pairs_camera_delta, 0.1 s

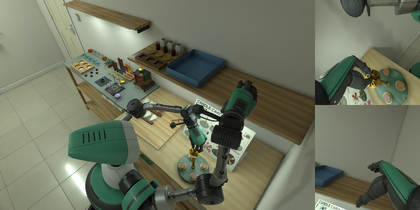R 266 -27 647, 23 -8 97, 51 -84 -19, 96, tips 15 -12 123, 21 106 124, 4 106 125, -13 107 122, -28 104 102. L 206 238 1001, 8 71 70, -48 -59 65, 5, tips 15 -36 124, 23 -53 125, 7 -58 126, -10 -43 56, -22 -42 51. Base. Camera 1133, -9 -71 -70

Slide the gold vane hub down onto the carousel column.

R: position x=+0 y=+0 z=+0 index index_x=+0 index_y=+0 index_z=+0 middle middle_x=+0 middle_y=+0 middle_z=+0 ring ring_x=+0 ring_y=+0 ring_z=+0 | L: position x=+0 y=+1 z=+2 rotation rx=-0.3 ry=-0.1 rz=-0.4 grip=-5 thumb thumb_x=+1 thumb_y=-20 thumb_z=-7 index index_x=-2 index_y=+7 index_z=-3 middle middle_x=-2 middle_y=+13 middle_z=-7 ring ring_x=+0 ring_y=+0 ring_z=+0 little little_x=+1 little_y=+1 little_z=+1 | base forward=+0 left=+0 turn_left=+0.0
